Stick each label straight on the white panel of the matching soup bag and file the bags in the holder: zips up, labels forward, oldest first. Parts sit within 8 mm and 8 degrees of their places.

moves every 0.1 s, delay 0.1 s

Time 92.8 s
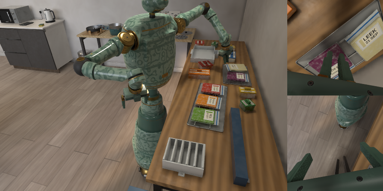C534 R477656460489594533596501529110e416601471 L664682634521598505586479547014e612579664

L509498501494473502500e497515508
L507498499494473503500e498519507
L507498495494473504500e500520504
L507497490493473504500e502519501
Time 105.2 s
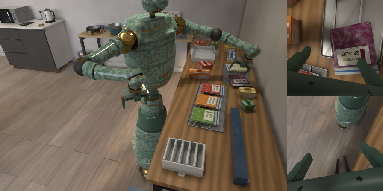C534 R477656460489594533596501529110e416601471 L672684596482592534589530466107e628616623

L510497508491475493500
L510497509491475493500
L510498508491476493500
L510498508490476493500e499491523
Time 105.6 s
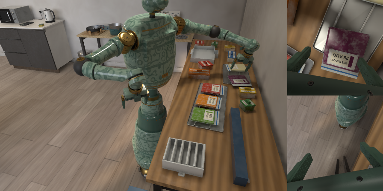C534 R477656460489594533596501529110e416601471 L677683601485598512599515504107e627613632

L510499509491476493500
L510501509492479494500
L508509508494484496500
L505515507496490497500
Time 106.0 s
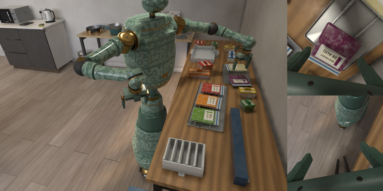C534 R477656460489594533596501529110e416601471 L681686605491600499595508531107e625611640

L503515506498495498500
L501512504
L500507502
hold
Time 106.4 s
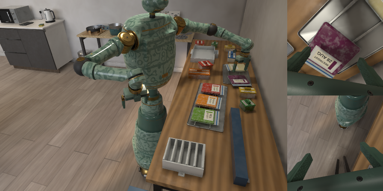C534 R477656460489594533596501529110e416601471 L681691606493600498594508533107e625613640

L500500500
hold
L500501501
L500506504
L500513509499500500500
L501521514
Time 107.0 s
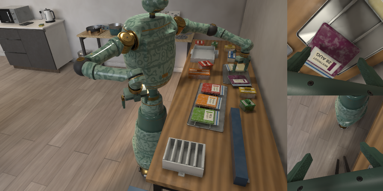C534 R477656460489594533596501529110e416601471 L681694608493600497594508533107e624614640

L502525516
L502523512
L501518507
L500513503
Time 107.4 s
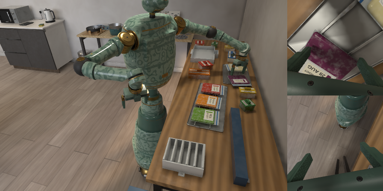C534 R477656460489594533596501529110e416601471 L682703613492600497594508533107e624619638

L500508501
hold
hold
L500503500
